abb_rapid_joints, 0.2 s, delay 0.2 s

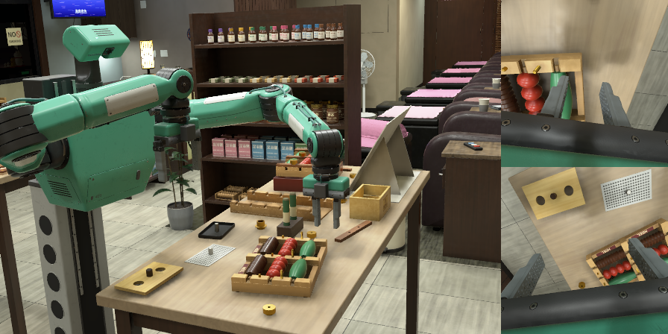R joints 109 35 -86 111 -70 98 -102, 489 -110 271, 0 0 -100, 0 100 0, 110. L joints 99 24 -108 68 103 -79 -41, 733 165 94, 1 -1 -100, 99 13 1, 41. Torso joints 570. Base. Camera 1425 -1106 608, -57 78 -24, 81 58 -5
T_ROB_R: MoveAbsJ [109.3,35.0,-86.1,111.1,-69.8,98.0,-101.9], vmax, fine, tool0;
T_ROB_R: g_MoveTo 110.0;
T_ROB_L: MoveAbsJ [99.3,23.8,-108.1,67.7,103.3,-79.3,-41.2], vmax, fine, tool0;
T_ROB_L: g_MoveTo 41.1;
Set_torso [569.9];
Set_base [0.0,0.0,0.0];

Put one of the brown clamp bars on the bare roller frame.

T_ROB_R: MoveAbsJ [109.3,35.0,-86.2,111.1,-69.9,97.9,-102.0], vmax, fine, tool0;
T_ROB_L: MoveAbsJ [99.5,34.8,-108.0,72.1,101.5,-79.8,-53.6], vmax, fine, tool0;
Set_base [0.0,0.1,0.0];
